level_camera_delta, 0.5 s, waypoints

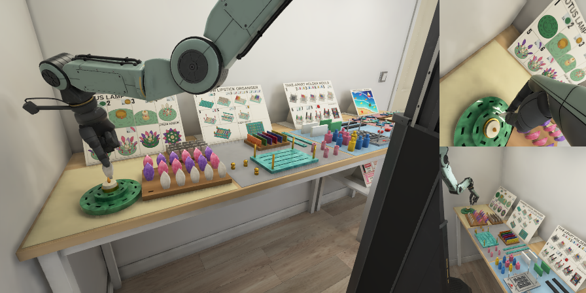R -349 255 564, 32 91 -25, -27 34 90, 0, tips 20 45 149, 23 63 150, 8 53 76, -14 50 68. Base. Camera 357, -1 36 93, 100 2 0

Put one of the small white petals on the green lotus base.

R499506500500500501500t502510497i501491497m500501499r500502499 B500500500
